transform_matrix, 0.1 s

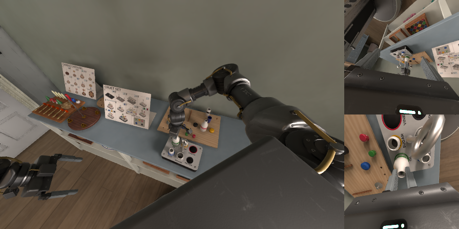R 452 -229 148, 0 0 -100, -66 76 0, 21. L 389 249 319, -7 -57 -82, 99 -13 0, 110. Base. Camera 120 -34 815, 58 -29 -76, -45 -89 0
right matrix: -0.755 -0.655 0.001 0.452 -0.655 0.755 -0.002 -0.229 0.001 -0.002 -1.000 0.148; gripper: 0.021
left matrix: 0.108 0.992 -0.072 0.389 0.811 -0.129 -0.571 0.249 -0.575 0.003 -0.818 0.319; gripper: 0.110
base: 0.000 0.000 0.000

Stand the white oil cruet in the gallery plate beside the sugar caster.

right matrix: -0.755 -0.655 0.006 0.452 -0.655 0.755 -0.004 -0.229 -0.002 -0.007 -1.000 0.134; gripper: 0.000
left matrix: 0.109 0.991 -0.073 0.389 0.810 -0.131 -0.571 0.249 -0.576 0.003 -0.818 0.319
base: 0.000 0.000 -0.001
